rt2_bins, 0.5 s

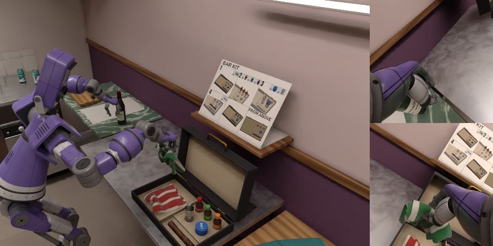R 500 -433 242, 15 10 -98, 99 1 15, 2, tips 16 36 124, 22 54 125, 5 53 125, -13 49 122. L 514 241 150, 0 0 -100, -91 42 0, 24, tips 15 -27 124, 21 -66 125, 4 -66 125, -13 -67 122. Base. Camera -170 -1491 1077, 51 71 -48, 81 -59 0

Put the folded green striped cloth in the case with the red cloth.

0 135 98 122 114 124 125 255 128 128 128 128 128 128 128 128 128 128 128 128 128 128 128 128 128 128 189 128 128 128 128 128 128 128 128 128 128 128 128 128 128 128
